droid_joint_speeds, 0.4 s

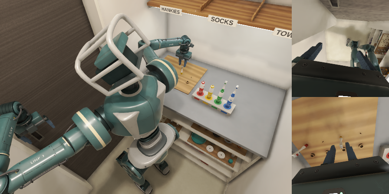R joints 87 21 98 97 -86 -83 -37, 209 -630 109, 1 0 -100, -99 -14 -1, 32. L joints 24 103 -14 123 -74 93 -151, 311 402 251, 0 0 -100, 0 -100 0, 110. Torso joints 397. Base. Camera -375 241 943, 51 -40 -76, -69 -72 -9

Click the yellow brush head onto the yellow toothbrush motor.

[-0.24, 0.04, 0.32, -0.13, 0.23, 0.22, 0.02, 0.71, 0.01, 0.00, -0.01, 0.00, 0.00, -0.01, 0.00, 0.00, 0.000, 0.000, 0.000, 0.000]
